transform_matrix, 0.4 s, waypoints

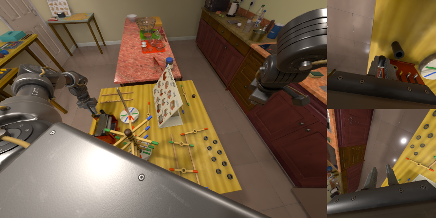R 547 -222 420, 41 -29 -86, -81 32 -49, 26. L 351 692 76, -17 -12 -98, 51 -86 2, 17. Base. Head 22 54. Camera 118 28 763, 55 22 -81, 37 -93 0
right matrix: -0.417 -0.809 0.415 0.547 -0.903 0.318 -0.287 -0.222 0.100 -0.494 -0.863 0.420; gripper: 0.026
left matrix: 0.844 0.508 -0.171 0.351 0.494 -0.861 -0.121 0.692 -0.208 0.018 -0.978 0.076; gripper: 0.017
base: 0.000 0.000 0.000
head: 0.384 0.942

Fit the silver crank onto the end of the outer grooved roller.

right matrix: -0.417 -0.807 0.418 0.547 -0.904 0.321 -0.282 -0.222 0.093 -0.496 -0.863 0.420
left matrix: 0.844 0.508 -0.171 0.341 0.494 -0.861 -0.123 0.687 -0.209 0.019 -0.978 0.077; gripper: 0.000
base: 0.000 0.000 0.001
head: 0.383 0.942
